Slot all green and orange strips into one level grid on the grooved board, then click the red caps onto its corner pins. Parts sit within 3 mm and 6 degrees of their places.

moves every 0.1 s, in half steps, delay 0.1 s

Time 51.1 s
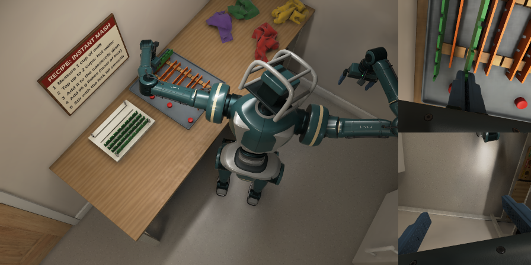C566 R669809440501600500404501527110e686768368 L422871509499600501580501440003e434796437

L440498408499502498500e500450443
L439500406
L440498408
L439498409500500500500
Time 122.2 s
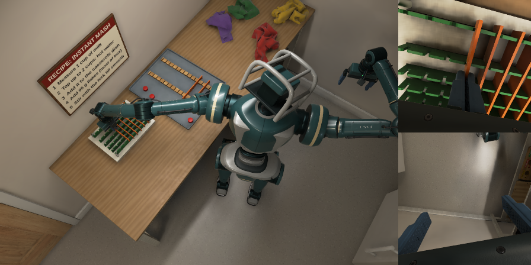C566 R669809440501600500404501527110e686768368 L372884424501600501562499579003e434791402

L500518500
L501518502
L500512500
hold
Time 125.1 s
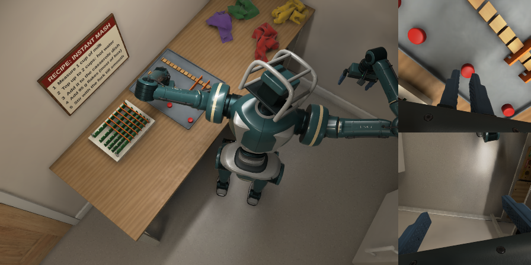C566 R669809440501600500404501527110e686768368 L446876473500600501599500487017e437772416

L592502561502536499500
L592502561502538499500
L589504560500536500500
L588510558500534500500
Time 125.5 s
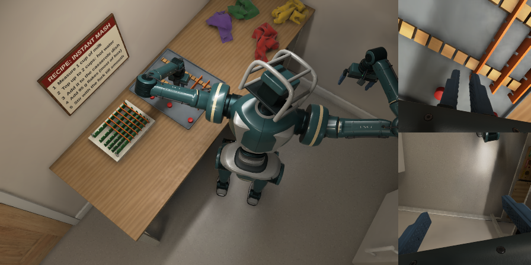C566 R669809440501600500404501527110e686768368 L466876486500600501592500460017e434783429

L574520551500530500500
L552530534500520500500
L528528518502512499500
L511516507
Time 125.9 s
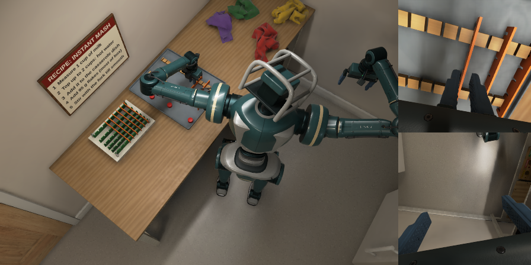C566 R669809441501600500404501527110e686768368 L481880496500600501581500442017e435802442

hold
hold
hold
L496518498498498501500
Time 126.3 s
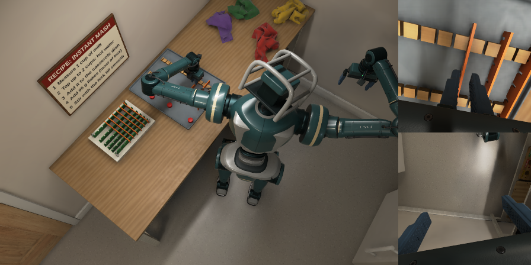C566 R669809440501600500404501527110e686768368 L483882497501600502580500440017e435804443

L492538495
L495544496
L499534498
L500520500
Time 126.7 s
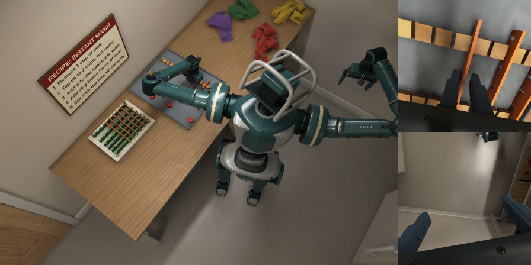C566 R669809440501600500404501527110e686768368 L482889497500600501581500441017e436806444

L500506500498500501500
L500500500
L500500500500500500483
L500500500
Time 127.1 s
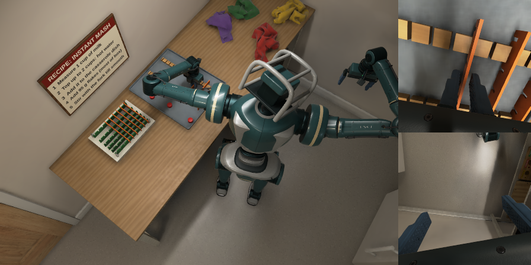C566 R669809440501600500404501527110e686768368 L482891497500600500581500441015e436808444

hold
hold
L500494500
L500472500
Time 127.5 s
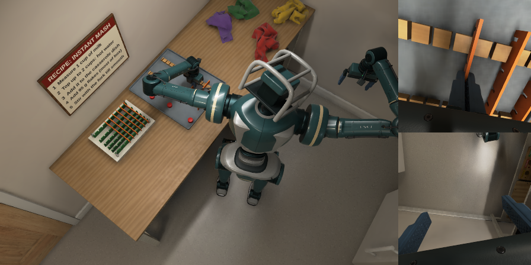C566 R669809440501600500404501527110e686768368 L482891497500600500581500441003e436808444

L497444499
L486422492500494500500
L468416480499488498500
L442438460499478498500e491414435
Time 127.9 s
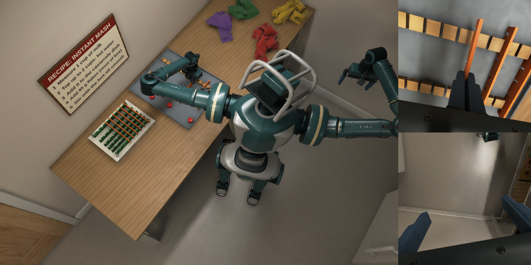C566 R669809441501600500404501527110e686768368 L480878496500600501582500443003e435802441

L421470445500470500500e500408427
L412490437500464500500
L411496435498464501500
L410498438500466500500
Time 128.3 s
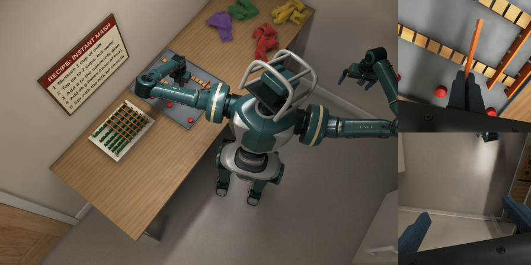C566 R669809440501600500404501527110e686768368 L463872484500600501593500463003e434782426

L409500436500466500500
L409500436500464500500
L409498436498464501500
L409498436498466501500e514484451
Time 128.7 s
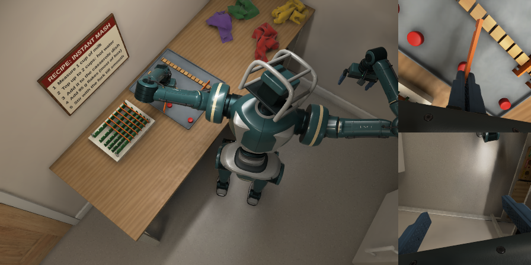C566 R669809440501600500404501527110e686768368 L443872470501600501599499489003e438770413

L409500436500466500500
L409500436500464500500
L410498438498464501500
L410498438498466501500
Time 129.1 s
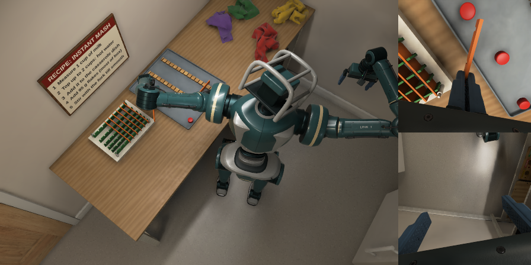C566 R669809440501600500404501527110e686768368 L423872457501600501599499516003e441767404

L410500438498466501500
L411500435500466500500e496520474
L411500435500466500500e494524475
L410498438499464503500e492526484
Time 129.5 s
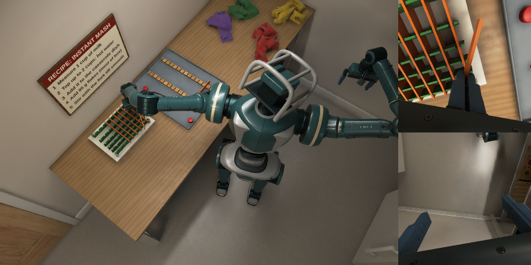C566 R669809441501600500404501527110e686768368 L404872443501600501591498540003e441770398

L410498438498464501500
L410500438498466501500
L410500438498466501500
L410502438498466501500
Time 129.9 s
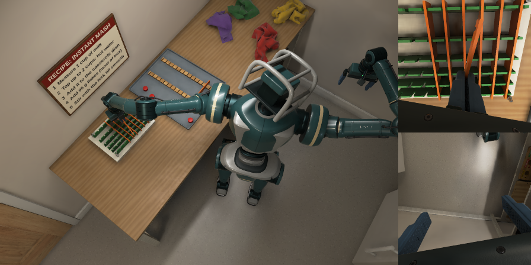C566 R669809440501600500404501527110e686768368 L384872429501600501578499563003e439777396

L416508441499468503500
L438520456499476503500
L461530475501486502500
L482522490500494500500
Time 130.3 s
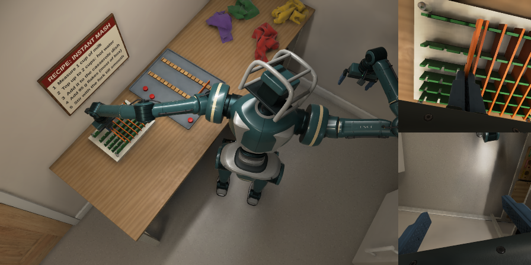C566 R669809440501600500404501527110e686768368 L369875418501600501563499578003e435788399

L493508497498498501500
hold
hold
L503508501
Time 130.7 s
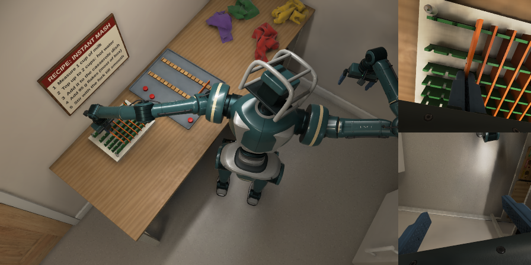C566 R669809440501600500404501527110e686768368 L367877418501600501562499579003e434792400

L503518498
L502520499
L501516502
L501518502
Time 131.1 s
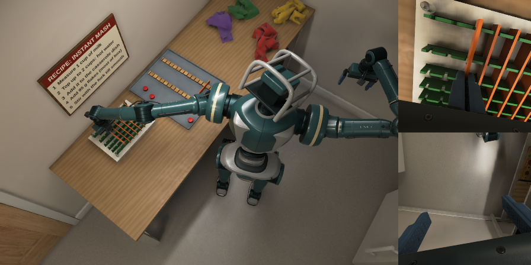C566 R669809440501600500404501527110e686768368 L368880417501600501562499579003e433793400

L500520500
L500518500
L500516500
L500518500
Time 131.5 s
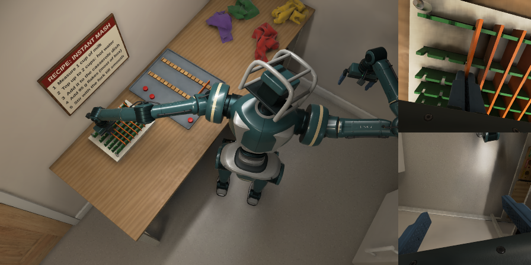C566 R669809440501600500404501527110e686768368 L368884418501600501562499579003e433796401

L498520501
L500514500
L500504500
hold
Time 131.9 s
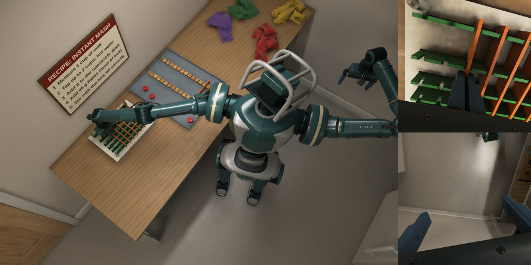C566 R669809440501600500404501527110e686768368 L368887418501600501562499579003e433798402

hold
L500500500500500500511
hold
hold
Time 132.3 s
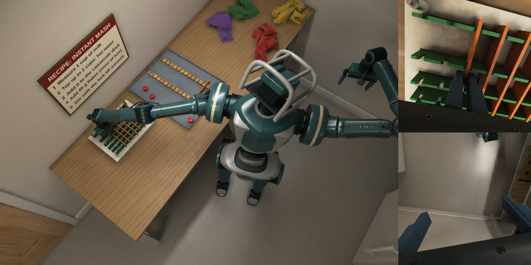C566 R669809440501600500404501527110e686768368 L368888418501600501562499579012e433798402

hold
L500496500
L500484500
L500468500
L500452500
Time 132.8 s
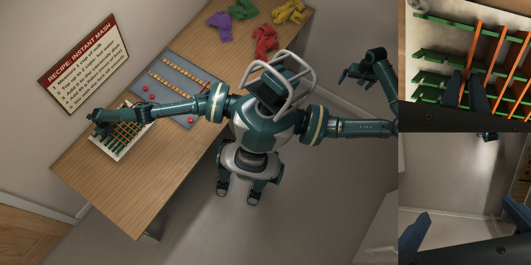C566 R669809440501600500404501527110e686768368 L368885418501600501562499579014e433796401

L502446499
L500452500
L501464502
L500480500
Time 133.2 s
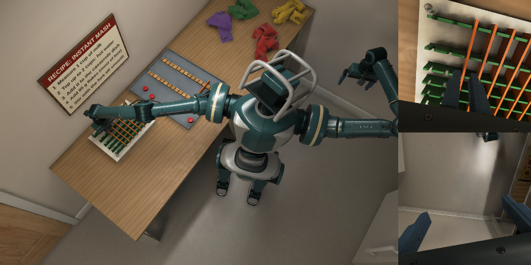C566 R669809440501600500404501527110e686768368 L368876418500600501562499579014e434790400

hold
hold
hold
B497501500
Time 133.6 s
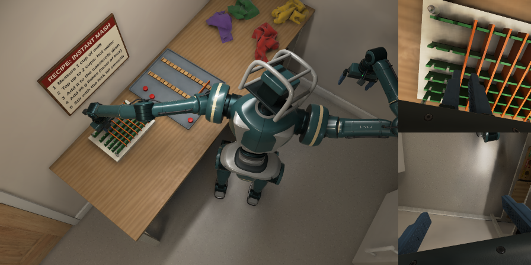C566 R669809440501600500404501527110e686768368 L368873418500600501562499579014e434788400

B488505500
B474510500
B461514500
B452518500
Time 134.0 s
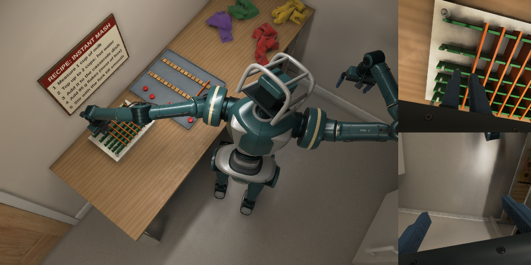C566 R665810435500600500404500527110e682768364 L363873412500600500562499579014e431789395

B446521500
B443522500
B444521500
B449519500
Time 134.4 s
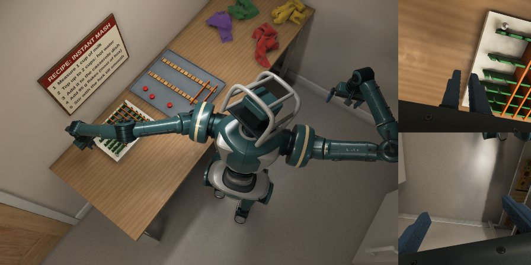C566 R650809414501600500404501527110e668768344 L348873391501600501562499579014e417789376

B457516501
B467513501
B480508500
B492503499
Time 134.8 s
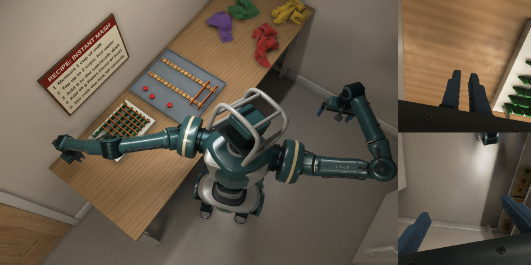C566 R638809399501600500404501526110e656768328 L337873376501600501561499579014e404789359

hold
hold
hold
hold
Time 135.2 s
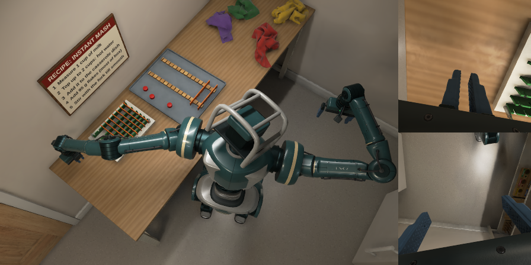C566 R638809399501600500404501527110e655768326 L337873376501600501562499579014e403789358

hold
hold
L517510513500504500500
L538520528500510500503
L562516544500518500500
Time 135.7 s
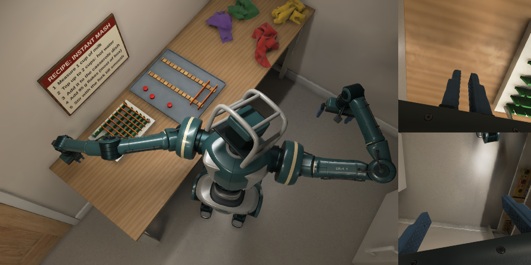C566 R638809398501600500404501527110e655768326 L338874377501600501563499578014e403788357

L580506556500524500500
L589502565500526500500
L593502567500526500500
L593502567502526499500
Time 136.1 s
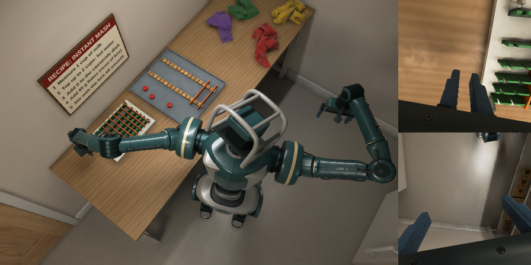C566 R638809398501600500404501527110e654768326 L354876388500600500574500567017e406778356

L592500565501526497500e509472511
L592500565501526497500
L590500566500526500500
L592502568500526500500
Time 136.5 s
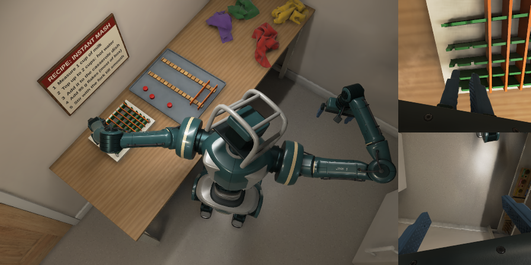C566 R638809398501600500404501527110e654768326 L374876402500600500586500551017e409770359

L593502567502524499500
L592502565501524497500
L590500566499526498500e494502536
L590500566500526500500
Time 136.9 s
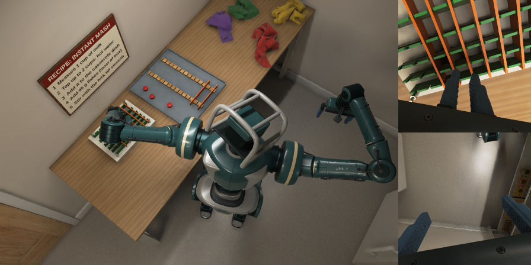C566 R638809398501600500404501527110e655768326 L394876417500600500594500534017e409766368

L590502566502526499500
L592502565502526499500
L592500568500526500500
L590500566500526500500
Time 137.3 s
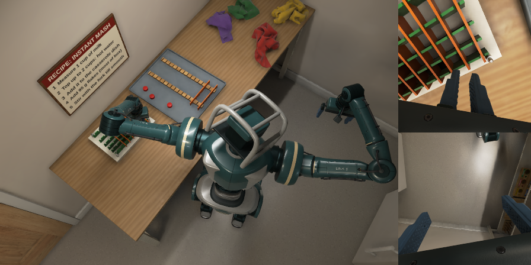C566 R638809398501600500404501527110e655768326 L414876431500600501599500515017e408769377

L590502566500526500500
L592502568502526499500
L593502567501526497500
L592500565499526498500
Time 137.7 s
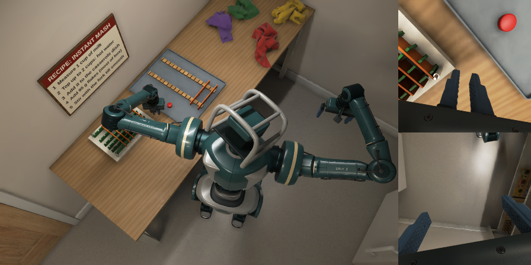C566 R638809398501600500404501527110e655768326 L434876445500600500600500495017e404781389

L590500566500526500500
L592502568500526500500
L592502568500526500500e543640577
L593502567502526499500
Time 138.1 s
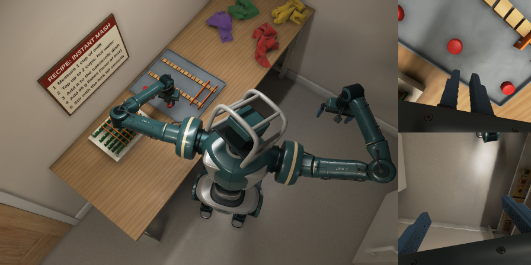C566 R638809398501600500404501527110e655768326 L453876460500600500597500476017e405809403

L595500566503526501500
L594502564500526500500
L592502565500526500500
L591506564500526500500
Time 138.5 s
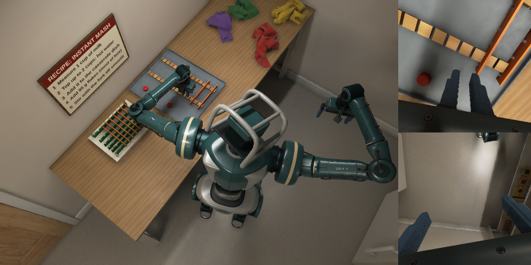C566 R638809398501600500404501527110e655768326 L473876474501600500591499458017e421830421

L587512561500524500500
L563526545503518501500
L538534528503512501500
L517524513
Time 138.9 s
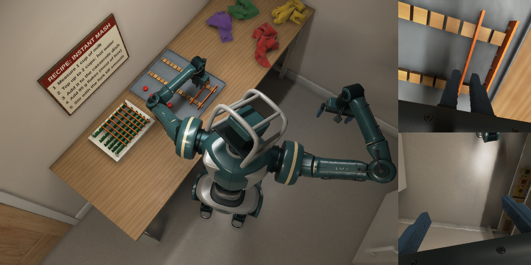C566 R638809398501600500404501527110e655768326 L492880487500600500581500442017e440837435

L505510504
hold
hold
L498520501501500497500
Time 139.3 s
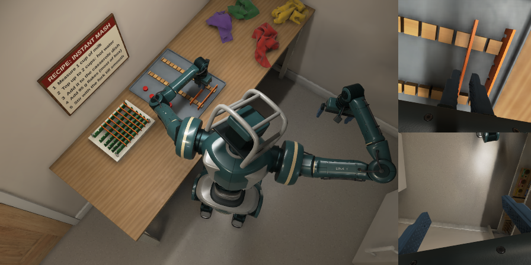C566 R638809398501600500404501527110e655768326 L493882488500600500581500441017e441837435

L499538503
L498544501
L500536500
L502522499
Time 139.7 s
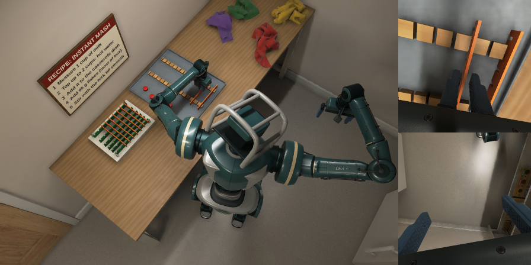C566 R638809398501600500404501527110e655768326 L493888489501600500581499441017e441839434

hold
hold
L500498500500500500483
hold
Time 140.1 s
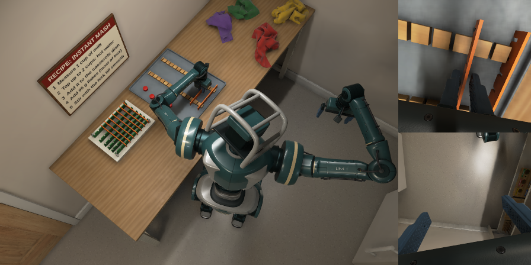C566 R638809398501600500404501527110e655768326 L493891489501600500581499441017e441840433

hold
L500500500
L500496500
L500472500
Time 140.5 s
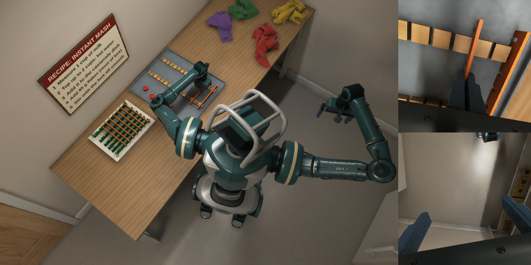C566 R638809398501600500404501527110e655768326 L493891489501600500581499441003e441840433

L497444499
L486422492500494500500
L468416482500488500500
L441438466500480500500
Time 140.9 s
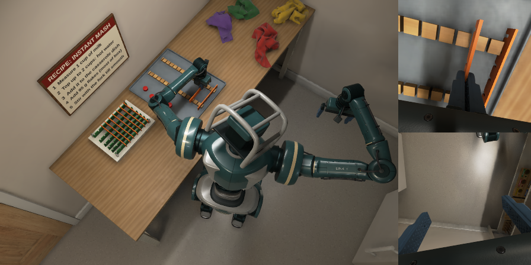C566 R638809398501600500404501527110e655768326 L492880488501600501581500442003e439836434

L417468450498472501500
L406490443498468501500
L404498444497468499500
L404500444497468499500
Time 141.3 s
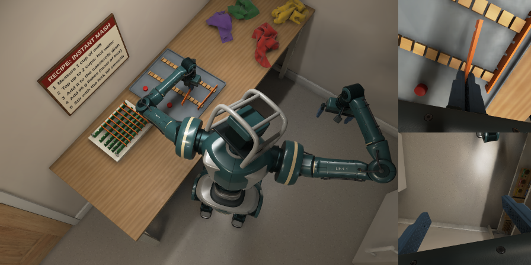C566 R638809398501600500404501527110e655768326 L476871478501600501591500458003e424830425

L403500442500468500500
L403500442500468500500
L406500443500468500500
L406498443498468501500
